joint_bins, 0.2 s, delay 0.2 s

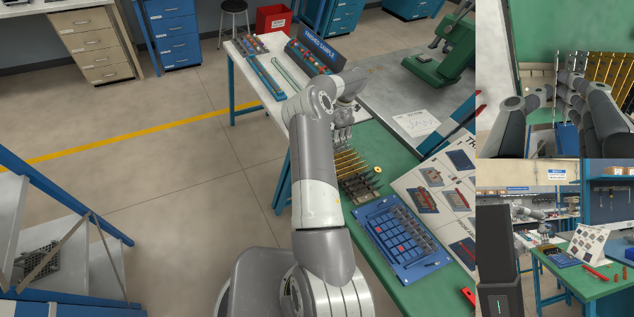R joints -10 72 -53 62 20 88 91, 703 -200 53, -15 -6 -99, -89 -44 16, 4, tips 0 -15 175, 30 12 178, 0 13 178, -30 12 178. Torso joints 816. Base. Camera 13 163 815, 58 5 -81, 9 -100 0

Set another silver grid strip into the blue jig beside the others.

128 128 128 128 128 128 128 0 128 131 128 128 125 128 128 125 128 128 125 128 128 128 128 128
